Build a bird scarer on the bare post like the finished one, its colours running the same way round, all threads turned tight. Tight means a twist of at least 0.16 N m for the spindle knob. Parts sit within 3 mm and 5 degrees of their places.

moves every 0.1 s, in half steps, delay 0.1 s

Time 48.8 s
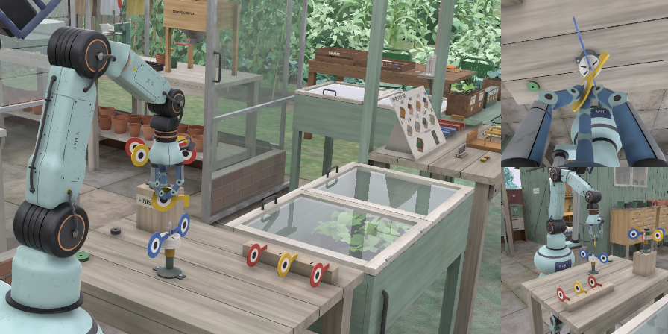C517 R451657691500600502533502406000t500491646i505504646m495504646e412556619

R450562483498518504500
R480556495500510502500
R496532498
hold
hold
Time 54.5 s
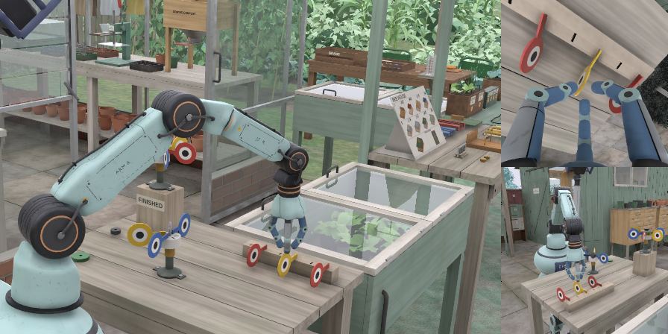C517 R533689689504600506584500446024t500480647i517510647m483510647e463592644

R500528502498500502500
R500536502
R500534502
R500528500
R500522498t500505500i495497500m504497500
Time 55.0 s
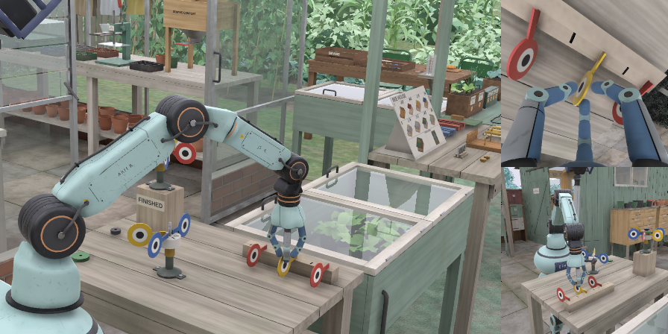C517 R533696690503600505584500446024t500480647i517510647m483510647e465595646

R500514500
R500508500t500505500i495497500m504497500
Rt500505500i495497500m505497500
Rt500505500i495497500m505498500
Rt500505500i495497500m505497500
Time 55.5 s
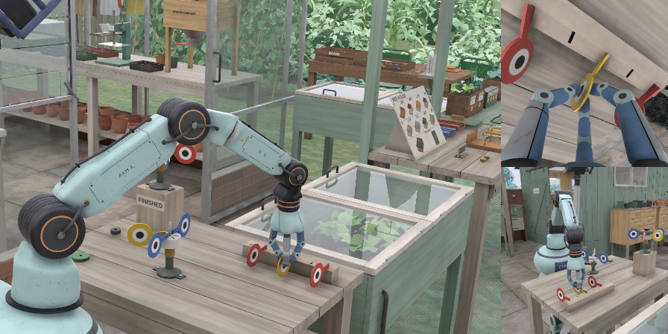C517 R533699690503600505584500446011t500487647i511507647m488507647e466597646

Rt500505500i495497500m505497500
Rt500500499i494496499m505497499
R500498500t500506496i492495495m507495495
R500494500t500517490i481488485m518489486
R500486500t500526484i473483475m526484477
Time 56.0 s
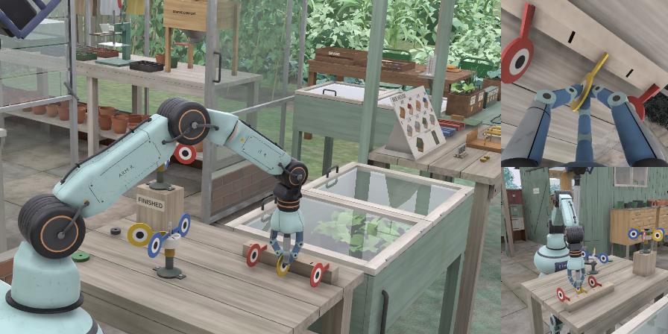C517 R533699690503600505584500446002t500488647i506504647m493504647e466597646

R500476500t500526482i472483474m528484475
R500470500t500525483i473482475m528483475
R500472500i472482474
R500480500t500524484
R502488500
